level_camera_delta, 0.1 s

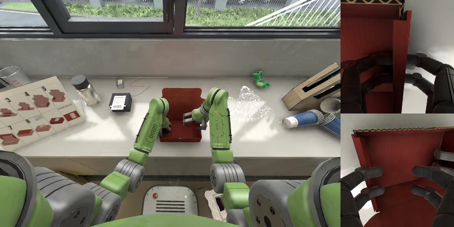R 121 667 369, -32 95 1, -95 -32 3, 44, tips 19 -30 130, 18 31 130, -18 31 131, -18 -31 131. L -54 744 371, -1 100 1, -100 -1 0, 6, tips 18 11 126, 18 -11 125, -18 -11 125, -18 11 126. Base. Head 1 56. Camera 749, 0 83 56, 100 0 0

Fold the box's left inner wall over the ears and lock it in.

R499509499500500503502t500498502i500500500m500500500r500500500 L500502500499500500494t500485493i500520490m500520490r500476485 B500500500
